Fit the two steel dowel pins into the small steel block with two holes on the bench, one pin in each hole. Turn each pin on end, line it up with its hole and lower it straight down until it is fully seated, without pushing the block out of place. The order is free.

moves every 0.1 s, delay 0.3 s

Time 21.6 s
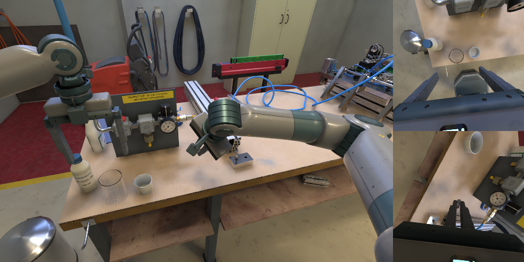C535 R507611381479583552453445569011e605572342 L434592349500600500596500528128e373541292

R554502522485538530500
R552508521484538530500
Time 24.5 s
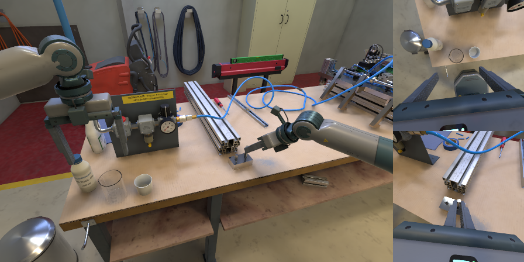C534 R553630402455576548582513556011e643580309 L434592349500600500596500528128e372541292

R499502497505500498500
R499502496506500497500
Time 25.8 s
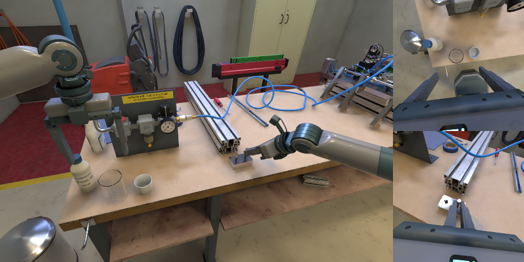C534 R552632400459570558582501557011e644581306 L434592349500600500596500528128e372541292

R499509499
R500507499
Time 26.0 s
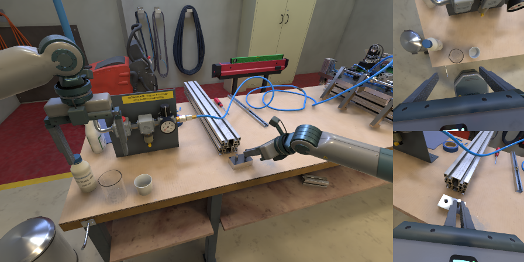C534 R552634400459570558582501557011e644582306 L434592349500600500596500528128e372541292

hold
hold
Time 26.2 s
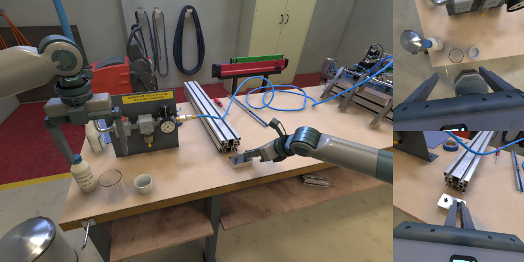C534 R552635401459570558582501557011e644583306 L434592349500600500596500528128e372541292

hold
R499502499500500500515
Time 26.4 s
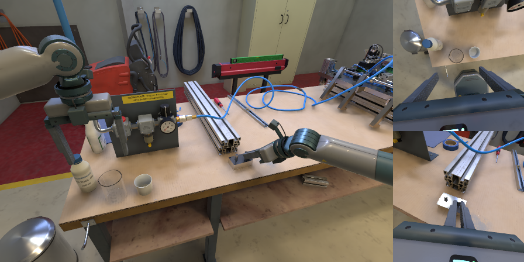C534 R552636401459570558582501557011e644583306 L434592349500600500596500528128e372541292

hold
hold
hold
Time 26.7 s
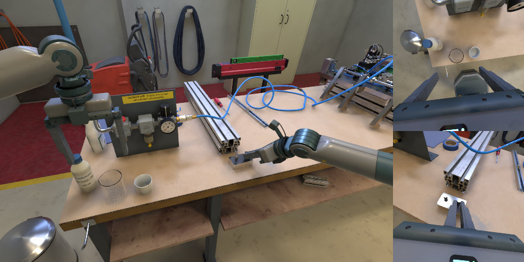C534 R552636401459570558582501557015e644583306 L434592349500600500596500528128e372541293

R502493496
R506487490
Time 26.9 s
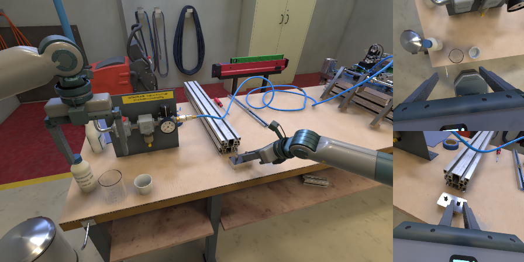C535 R552637400459570558582501557026e644583305 L434592349500600500596500528128e372541292

R511475483500500499508
R516461475
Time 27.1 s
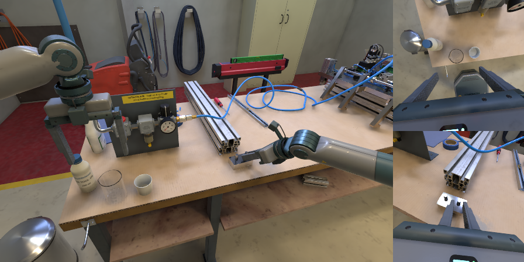C534 R552637400459570558582501557026e644583305 L434592349500600500596500528128e372541292

R519449471500500500517
R519442470
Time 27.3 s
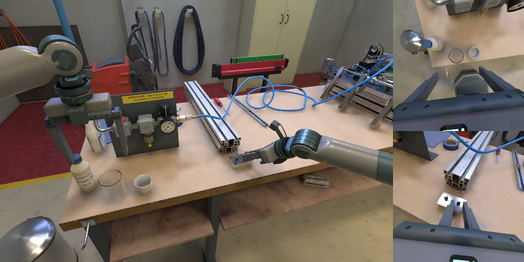C535 R553635399459570558582501557026e646580303 L434592349500600500596500528128e372541292

R516444474499499500509
R512449480
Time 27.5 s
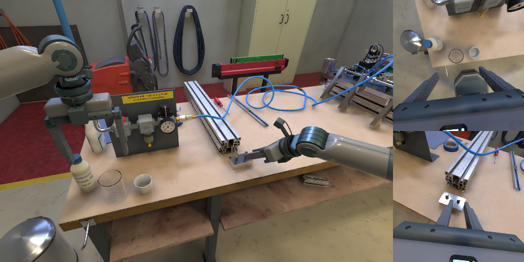C535 R556628395459570559582500557047e650575299 L434592349500600500596500528128e372541292

R507463487
R503478493500500500500
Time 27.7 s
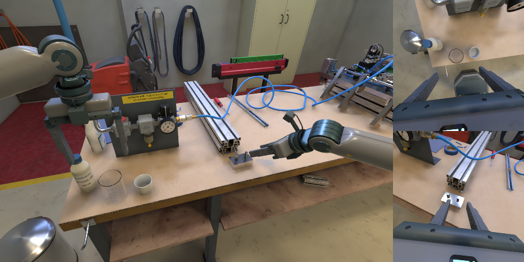C534 R560618390459570559582500557060e653568295 L434592349500600500596500528128e372541292

hold
R500496498
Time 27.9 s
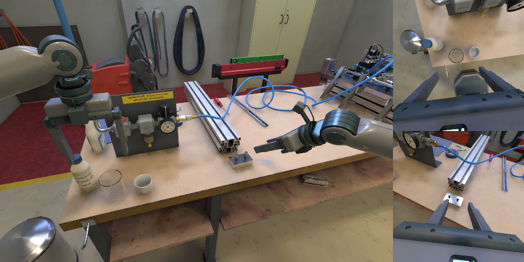C534 R562610387459570558582500557060e655565293 L434592349500600500596500528128e372541292

hold
hold
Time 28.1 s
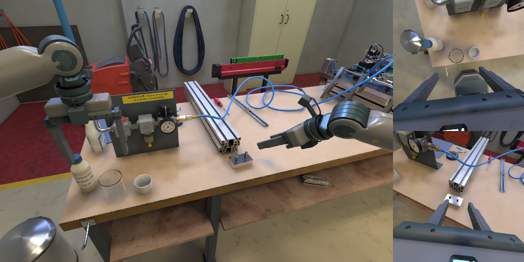C534 R562607386459571558582501557060e655564292 L434592349500600500596500528128e372541292

hold
hold
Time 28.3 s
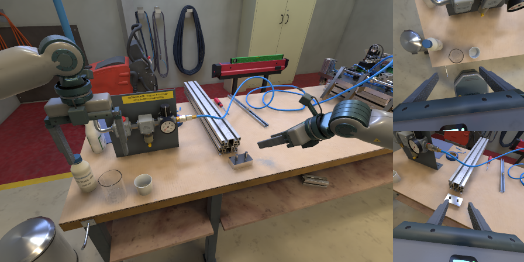C534 R562607386459571558582501557060e655564292 L434592349500600500596500528128e372541292

hold
R498499499
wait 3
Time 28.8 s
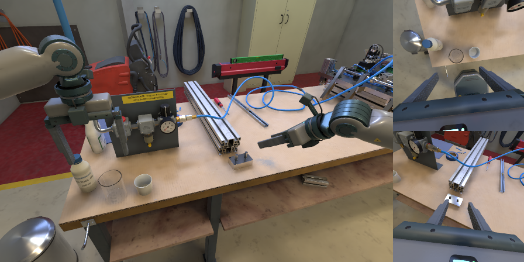C534 R562607386459570558582501557060e655564292 L434592349500600500596500528128e372541292

hold
hold
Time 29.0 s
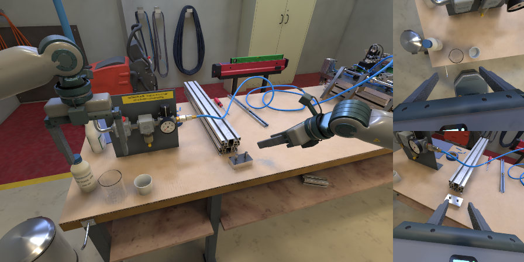C534 R562607386459570558582501557060e655564292 L434592349500600500596500528128e372541292

hold
hold
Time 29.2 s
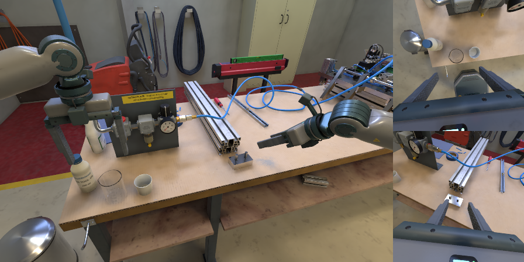C534 R562607386459570558582501557060e655564292 L434592349500600500596500528128e372541292

hold
hold
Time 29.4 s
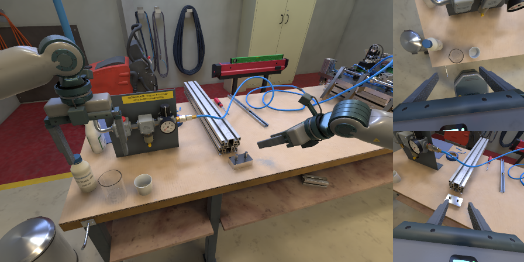C534 R562607386459570558582501557060e655564292 L434592349500600500596500528128e372541292

hold
hold
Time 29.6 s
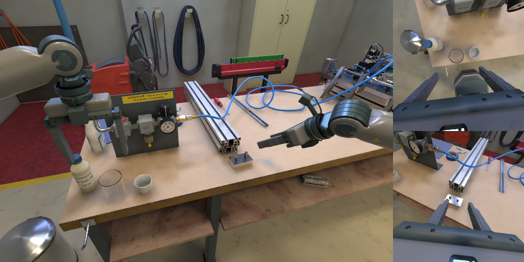C534 R562607386459570558582501557060e655564292 L434592349500600500596500528128e372541292

done
